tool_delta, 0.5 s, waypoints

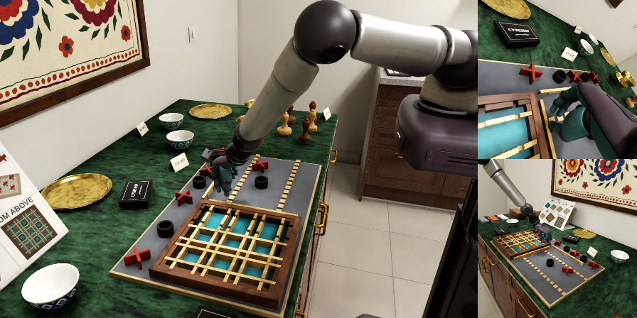R -47 562 901, 1 100 -1, -50 2 86, 13, tips 15 33 124, 24 61 126, 6 61 125, -10 40 66, -21 39 59. Base. Camera 643, 0 46 89, 100 1 0

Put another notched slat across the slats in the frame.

R465611497499500426501t500501500i500500500m500500501r500500500l500500500 B500500500
